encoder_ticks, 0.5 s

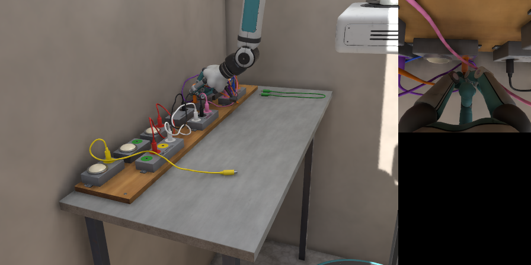R joints 18 63 108 -20 -46 -34, 680 -132 75, 81 0 -58, 46 61 64, 21, tips 0 21 115, -6 4 129, 5 10 144, 15 -17 84, -11 -3 144. Torso joints 884. Base. Camera 78 1074 473, 41 -83 -38, -91 -42 -5
2248,2767,3274,1823,1526,1662,21,0,21,115,-6,4,129,5,10,144,15,-17,84,-11,-3,144,884,0,0,2048

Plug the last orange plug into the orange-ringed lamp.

2248,2767,3272,1822,1530,1663,22,0,21,115,-13,4,122,8,12,145,12,-17,93,-12,-4,146,884,0,0,2048
